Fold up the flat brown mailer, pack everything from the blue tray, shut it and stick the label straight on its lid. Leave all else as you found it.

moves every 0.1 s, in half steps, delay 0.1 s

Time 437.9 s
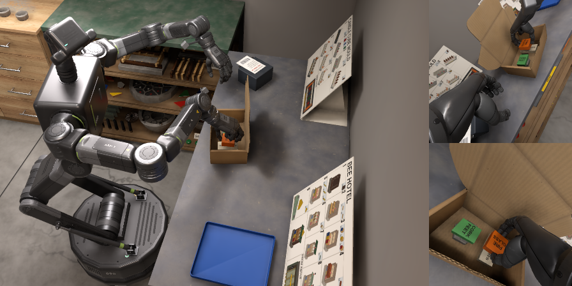C549 R506799519501600499600499500046t515516624i523579625m507576626r490542556l478542551e444746448 L495779588500600500425500566044t515483624i521424626m504423625r488423622l472421609e423766648

R498516498
R496510497t499509499m499492498r500501500
Rt500503500m500498500
Rt500499500i500501500m500501501r500499500
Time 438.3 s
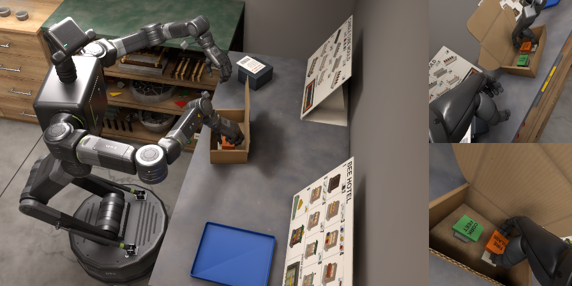C549 R506802519501600500600499500046t515516625i523579625m506575625r490542556l478542551e445748448 L494779588500600500425501566044t515483624i521424626m504423625r488423622l472421609e423765648

Ri500502500m501502501r500499500
Rt500498500i500503500m500502500
Rt500498500i500503500m500503500
Rt500495500i500506500m500507499r500500501l500499501
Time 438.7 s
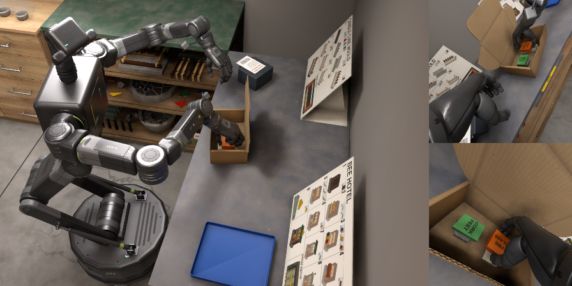C549 R506803519500600499600500500051t515514625i523581625m507578626r490542556l478542551e445749448 L495779588500600500425500566044t515483624i521424626m504423625r488423622l472421609e423766648

Ri500503500r500499502
R498498498t500497500i500501500r500499506l501498505
Rr500499505l501499504
R498496498
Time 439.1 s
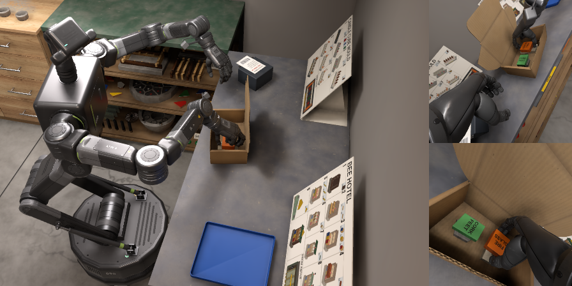C549 R506803519500600499600500500060t515509625i523584625m507584625r490540561l479540555e445749448 L494779588500600500425501566044t515483624i521424626m504423625r488423622l472421609e423765648

R498482498r500500502l501498503
R498464500500500498500r500500502l500499503
R494446499501500492500m500499500r500500502
R490434498501500486500r500500502
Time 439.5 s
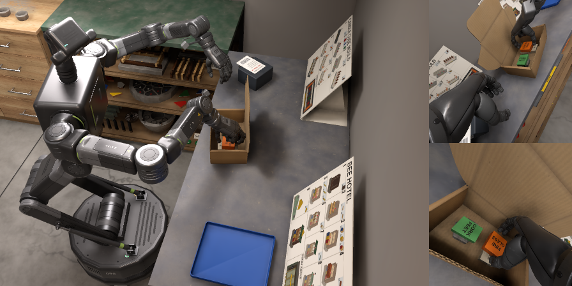C549 R506799519501600500600499500060t515509625i523584625m507584625r490540564l479538558e445748448 L495779588500600500425500566044t515483624i521424626m504423625r488423622l472421609e423765648

R490426498501500484500r500500502l500500501
R490430498501500484500l500500501e493464493
R492456499500500490500
hold
